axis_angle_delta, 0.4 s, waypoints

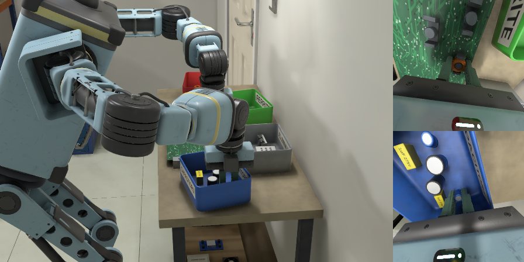R 406 -385 7, -1 -1 -100, 99 -13 0, 15. L 451 -57 18, 0 0 -100, 99 -15 0, 28. Base. Camera 129 -1362 660, 18 88 -44, 98 -21 -2

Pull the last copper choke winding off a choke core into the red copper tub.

right position: 0.0 0.1 -0.5; rotation: 0.60 -0.60 -0.53 0.1; gripper: 0.0
left position: 0.1 0.0 1.6; rotation: 0.33 -0.91 0.26 0.2; gripper: 0.0
base: 0.0 0.0 0.0
